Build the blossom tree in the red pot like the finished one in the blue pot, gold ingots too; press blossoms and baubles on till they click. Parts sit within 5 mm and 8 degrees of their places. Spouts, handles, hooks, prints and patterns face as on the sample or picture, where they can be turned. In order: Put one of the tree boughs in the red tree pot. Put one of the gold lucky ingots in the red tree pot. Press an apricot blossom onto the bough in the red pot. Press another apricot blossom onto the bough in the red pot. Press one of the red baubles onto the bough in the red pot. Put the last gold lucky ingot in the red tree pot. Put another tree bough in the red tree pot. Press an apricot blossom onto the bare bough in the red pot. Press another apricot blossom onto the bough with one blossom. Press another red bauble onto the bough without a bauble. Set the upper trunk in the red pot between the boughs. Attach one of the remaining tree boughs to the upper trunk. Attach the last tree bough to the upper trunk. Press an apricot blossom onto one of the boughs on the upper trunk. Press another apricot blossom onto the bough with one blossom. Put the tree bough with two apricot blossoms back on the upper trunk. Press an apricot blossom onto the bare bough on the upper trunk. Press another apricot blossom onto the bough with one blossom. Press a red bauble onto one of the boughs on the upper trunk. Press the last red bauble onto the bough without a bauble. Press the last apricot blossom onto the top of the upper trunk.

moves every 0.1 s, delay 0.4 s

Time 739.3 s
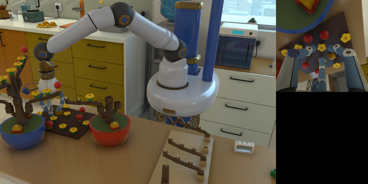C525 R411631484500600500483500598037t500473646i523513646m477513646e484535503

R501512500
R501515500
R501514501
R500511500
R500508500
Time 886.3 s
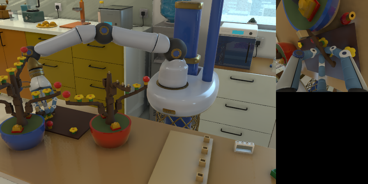C525 R406632485531584455477552582011t500487644i514508645m490505643e463560536

R507489506497494507500t500515492i478487485m518492488
R508490507495491510500e508476521
R508491507495489512500i478486485
R509493506495489513500
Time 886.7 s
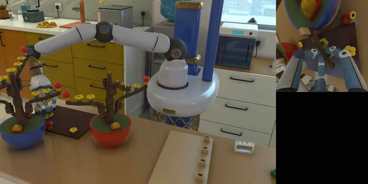C525 R407631485531584455477552582008t500488644i513508645m492502643e463558537

R509496506495488513500m519492488
R509497506495488513500
R509497506494488513500t500516491i477485484m520492487
R510498506494488513500t500517490i476484482m521491485
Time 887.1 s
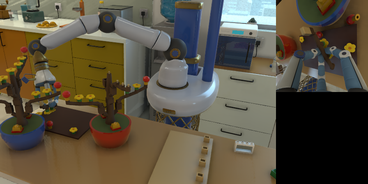C525 R410626488525585453460553574008t500489644i513509645m491502642e467548545

R509500506495488513500i476484483m521491486
R509500505495488513500t500516490m520491486
R509500505494489513500i476485483
R509502505494489512500t500516491i477485484m520492487
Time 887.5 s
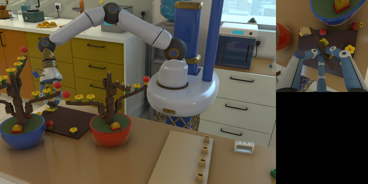C525 R414625490517585450437548561008t500489644i513509645m492502643e472540553

R509502505495488512500
R509503505495488513500e507504524
R509503505494488513500
R508503505494488513500t500515491
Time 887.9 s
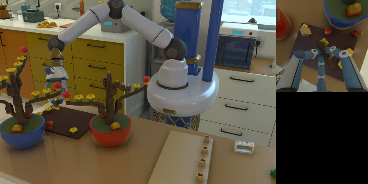C525 R417625492509583445419539544007t500489644i513508645m492502643e476536562

R507504505494488513500
R508505505494489513500i478485484m519493487
R508506505494488513500
R508506504495488512500
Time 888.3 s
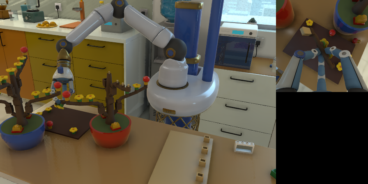C525 R421626494504579439407525526007t500489644i513509645m492502643e479537572

R507506503495488513500
R506507503494488513500
R506509504494489513500
R505509503495489512500
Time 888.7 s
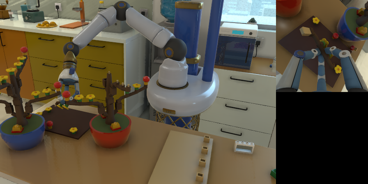C525 R424628496500574432400506507007t500489644i513508645m492502643e481542582

R504509503495490511500
R502509502496492509500
R502508501497493507500
R501506500498495505500
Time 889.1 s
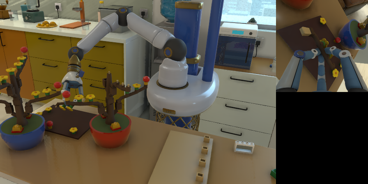C525 R427631498499567426401487489007t500489644i513508645m492502643e483551591

R500504500499498503500
R500501500500499502500
hold
R500500500500500500500
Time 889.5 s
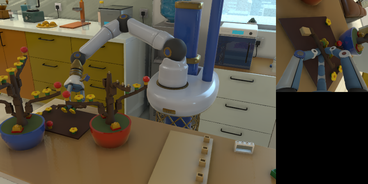C525 R428635498500562422407472478007t500489644i513508645m492502643e484560596

R500500500
Ri478484485
hold
hold
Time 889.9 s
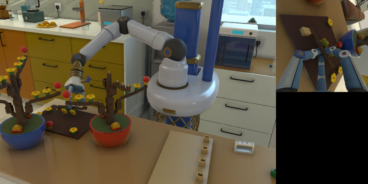C525 R428636498499562421408468476007t500489644i513508645m492502643e484562596

hold
Rm519493488
Ri478485484
hold
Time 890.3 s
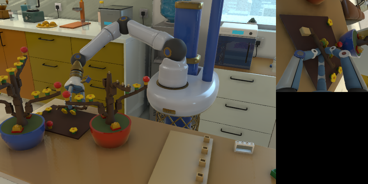C525 R428636498499562421408469476007t500489644i514508645m492503642e484562596

R500501500
R500503500i478485485
R500505500
R500506500m518493488
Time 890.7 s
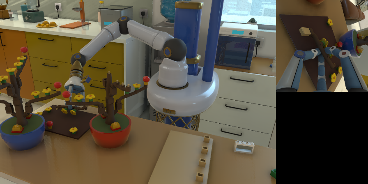C525 R428636498499562421408469476008t500489644i514508645m492503643e484562596

R500506500
R500505500
R500503500
hold
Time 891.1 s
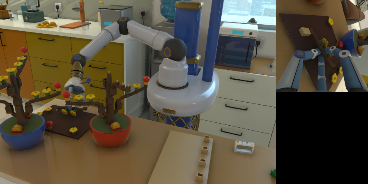C525 R428637498500562421408469476008t500489644i514508645m492503643e484563596

hold
Rt500511494i483489490m514495492
Rt500504498i494496497m505498498
Rt500499500i501500500m499500500
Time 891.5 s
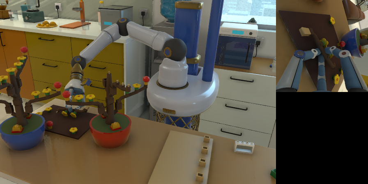C525 R428639498500562421408469476008t500489644i514508645m492503643e483564596

Rt500499500i501500500m499500500
Rt500499499i501500499m499501499
Rt500498499i501500499m499501499
Rt500494500i504502500m494504500
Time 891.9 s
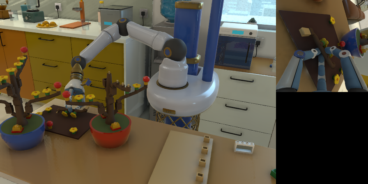C525 R428639498499562421408469476010t500488645i514509646m491503644e483564596

Rt500489501i508504500m489508502
Rt500490502i507504501m490508503
Ri503502501
Rm495504502
R500499500501500500500m495503502
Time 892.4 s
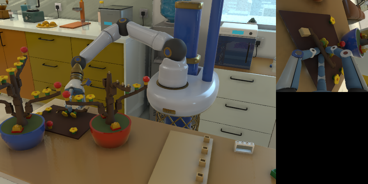C525 R428639498499562421408469476016t500484644i517510646m488504643e483564596

R500499500502500500500m494503503
R501499500504500500500
R501499501506500500500m495502502
R501499501509500499500m495501502
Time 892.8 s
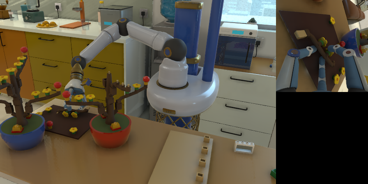C525 R429639498499562421408469476033t500475646i523513647m481511645e483564596

R502499502511500499500m495500501
R504499504512500500500m495500501
R505498506512500500500m495499501
R505498507511500499500e501477486
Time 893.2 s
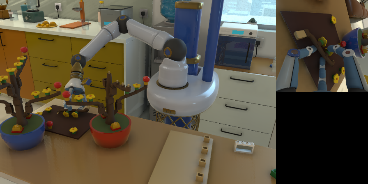C525 R429639499499566425408470474035t500474646i522513647m479514647e483559594

R505498508509500499500m496498500e503481489
R505496508507500499500m497498500e504483491
R505494507506500500500m498498500
R504492506504500500500m502500500
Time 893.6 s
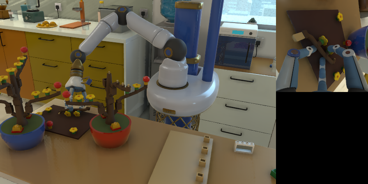C525 R430639501499578437408475470037t500474646i522513647m477515647e482547586

R502492504503500500500m504500499
hold
hold
hold
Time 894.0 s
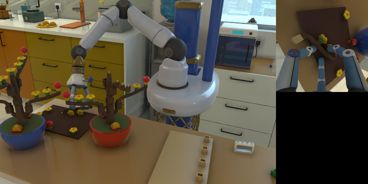C525 R432637505500584446408479467038t500474646i522513647m473513648e484539583

R500499500500498500500t500496501i503501500m498502500
R500498499501496501500t500491501i508504500m493505500
R500497499503493502500t500486500i512507500m488507500
R500496498504490503500t500487500i512507500m489507500
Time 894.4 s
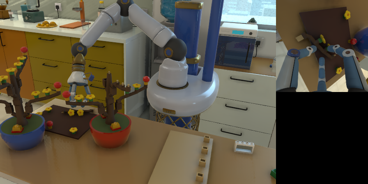C525 R433635506499586449408479467036t500474646i522513647m477513647e485536582

R500496497505487504500
R500495496506484504500m496502500
R500495495506483505500t500499500
R500496495506483505500
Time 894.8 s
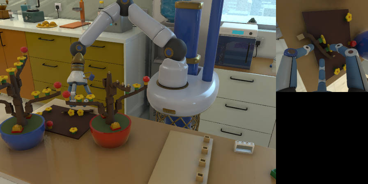C525 R433634506502587451411479459055t500464647i530518647m469518647e485536581

R499496495506483505500
R499496495506483505500
R500496494506483505500
R500496495506484505500
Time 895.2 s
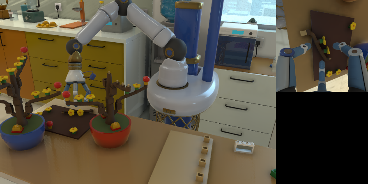C525 R433633504506591459426477437067t500458647i536521647m464521647e483535576

R501497495507484505500e496499489
R501498495507483505500e496499489
R500498494506483505500
R500497494506483505500
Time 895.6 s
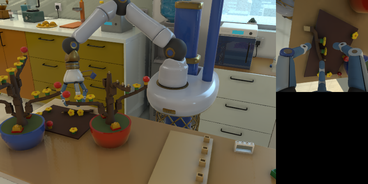C525 R433631502508595469446478419068t500458647i536521647m464521647e481534571

R500498496506484505500
R500499497505486505500
R500499498504488504500
R501499498504490503500
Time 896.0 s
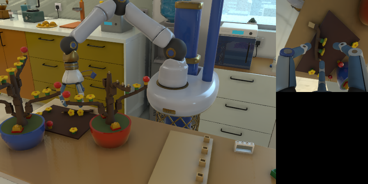C525 R433630500507598480470483406068t500458647i536521647m464521647e479533566

R500500499503494502500
R500500499502496501500
R500500500
hold
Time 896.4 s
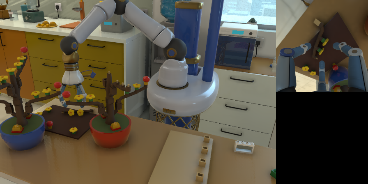C525 R433630499504599488491489401068t500458647i536521647m464521647e479531562

hold
hold
R500500499
R501500499
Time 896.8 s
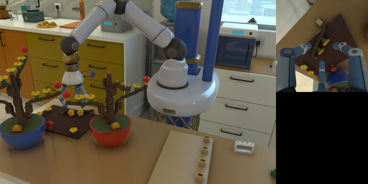C525 R433630499503600491496491400068t500458647i536521647m464521647e479531560

R501500498 B499499500
R501500498 B498498500
R501500497 B497497500
R502500496 B497496500
R503499495 B496495500
R503500494 B495495500
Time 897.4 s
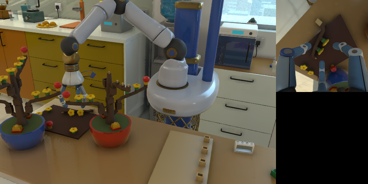C525 R433630499503600491496491400068t500458647i536521647m464521647e479531560

R503500493 B495495500
R503500492 B495494500
R503500492 B494493500
R504499492e498502498 B493493500
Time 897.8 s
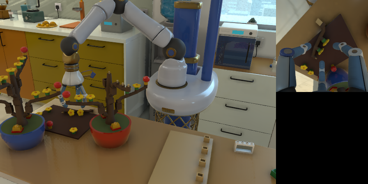C525 R433630499503600491496491400068t500458647i536521647m464521647e478531561

R505499491 B493492500
R505500490 B493491500
R505500488 B492491500
R505500488 B491491500
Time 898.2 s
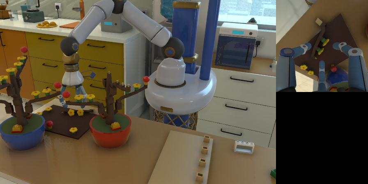C525 R433630499503600491496491400068t500458647i536521647m464521647e476530562

R506500488 B491490500
R505500488 B491489500
R505500488 B491489500
R506499486 B490489501
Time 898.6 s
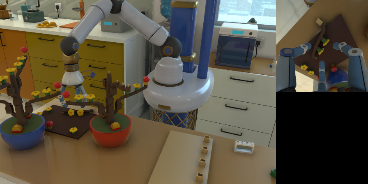C525 R433630499503600491496491400068t500458647i536521647m464521647e473531564

R506499486 B490489501
R506500486 B489488500
R507500486 B489488500
R507500485 B489488500
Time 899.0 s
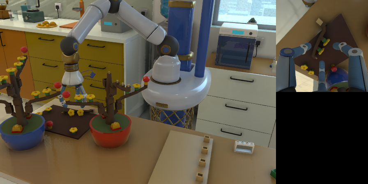C525 R433630499503600491496491400068t500458647i536521647m464521647e470531566

R507500485 B489488500
R506500484 B489487500
R506499485 B488487500
R507499485 B488487500
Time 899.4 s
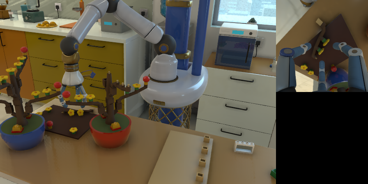C525 R433630499503600491496491400068t500458647i536521647m464521647e467530568

R508499485499500500500 B489487500
R507500484 B489487500
R506500484e497504491 B488487500
R507500485 B488487500
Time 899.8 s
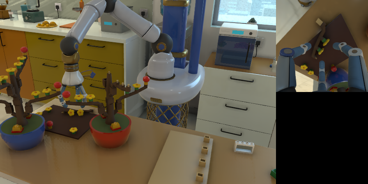C525 R433630499503600491496491400068t500458647i536521647m464521647e463530570

R507500485 B489487500
R507500484 B489487500
R507500485 B489488500
R507500486 B489488501
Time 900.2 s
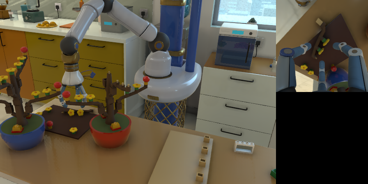C525 R433630499503600491496491401068t500458647i536521647m464521647e460531572

R506499486 B490488501
R506499487 B490489500
R506500487 B490489500
R506500487 B490489500
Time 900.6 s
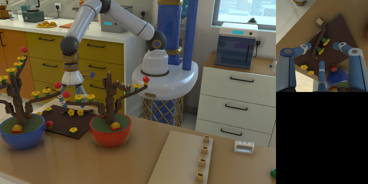C525 R432630499503600491496491401068t500458647i536521647m464521647e456532574

R505500488 B491489500
R505500488 B491490500
R505500488 B491491500
R505500489 B492491500
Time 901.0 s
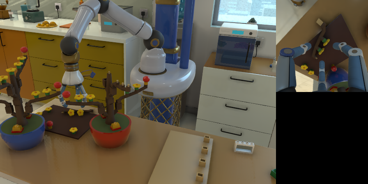C525 R433630499503600491496491401068t500458647i536521647m464521647e454532575

R505499490 B493492500
R504500491 B493492500
R504500491 B493493500
R503500492 B494493500
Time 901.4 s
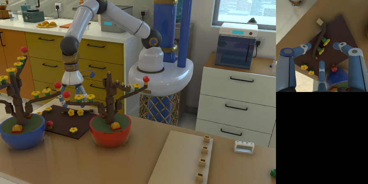C525 R432630500503600491496491400068t500458647i536521647m464521647e452533577

R504500492e499504496 B494494500
R503499494 B495494500
R503499495 B496495500
R502500495 B496496500
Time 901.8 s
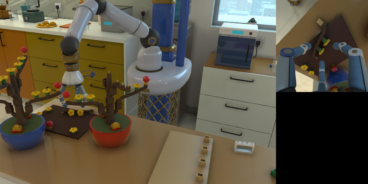C525 R432630500503600491496491401068t500458647i536521647m464521647e450534577

R502500496 B497497500
R502499497 B498497500
R501500497 B498497500
R501500498
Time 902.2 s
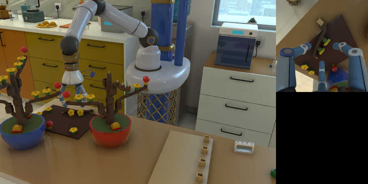C525 R432630500503600491496491401068t500458647i536521647m464521647e449535579

hold
hold
hold
R500500500
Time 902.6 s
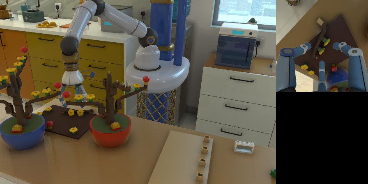C525 R432630500503600491496491400068t500458647i536521647m464521647e448536579

hold
hold
R500501500
R501506498
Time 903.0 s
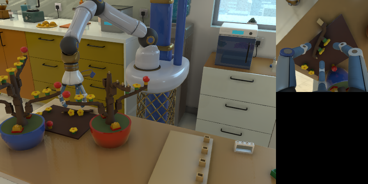C525 R432630500503600491496491401068t500458647i536521647m464521647e448536579

R501511496
R500515496
R500516498
R501515499
R501512499
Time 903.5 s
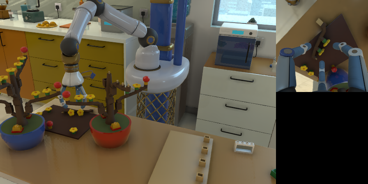C525 R433632499503600491496491401068t500458647i536521647m464521647e448536578

R500509499
R500506499
R500503500
hold
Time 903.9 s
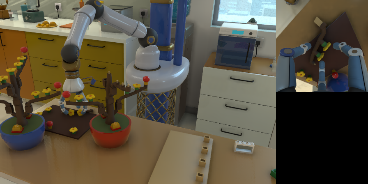C525 R433638498503600491496491400068t500458647i536521647m464521647e447539576

hold
R500501499t500505500i495497500m505497500
R500500499t500511500i490494500m510494500
Rt500512500i489494500m511494500
R500500500t500502500i496498499m504498499
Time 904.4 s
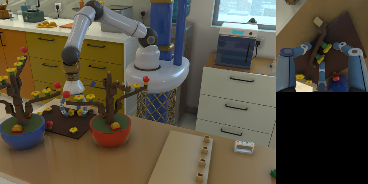C525 R433640498503600491496491400067t500459646i536521647m464521647e446541575

Rt500510497i486492495m514492495
Rt500520492i475485487m525485487
Rt500528487i468481481m532481481
Rt500527488i478486487m527480483
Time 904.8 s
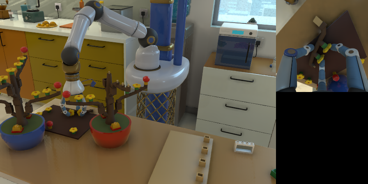C525 R433640498503600491496491400050t500467647i529517647m472517647e446541575

Rt500528488i492492497m521476486
R500499500t500524491i500496502m515475489
R501495500t500522492i502497503m512475490
R501488501t500520493i504498502m509475491
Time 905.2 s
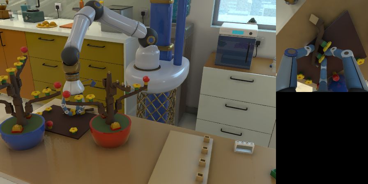C525 R433640498503600491496491400029t500469645i509507638m483518643e446541575

R502477501498502502500t500517494i507500503m505476493
R504467501496504504500t500504500i517508506m494499503e511476514
R508458501493506507500t500505500i519509506m493499503e518466519
R510453499490508509500t500507500i520509506m493498502
